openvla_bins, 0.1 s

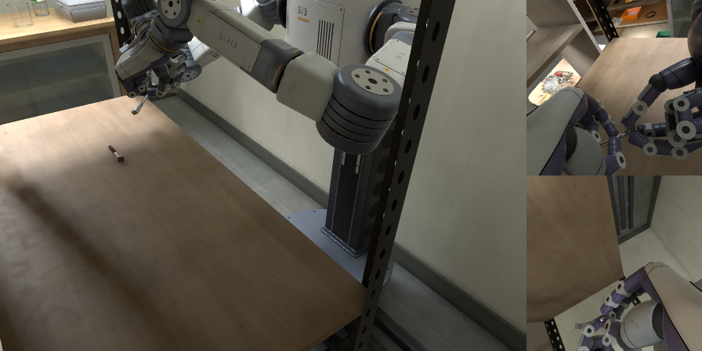R -221 -181 820, -11 67 -74, 78 52 36, 2, tips 15 37 124, 24 52 125, 7 56 125, -10 42 57, -22 41 52. L -226 -151 801, -1 69 72, 100 5 -3, 0, tips 17 -39 106, 19 -52 108, 6 -45 63, -10 -42 56, -22 -42 51. Camera 1279, 1 -83 -56

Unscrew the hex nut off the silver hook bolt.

128 127 128 131 102 156 0 128 128 128 128 128 128 128 128 128 127 129 127 128 128 128 128 128 128 125 138 118 1 128 128 128 128 128 128 128 128 128 128 128 128 128 128 128
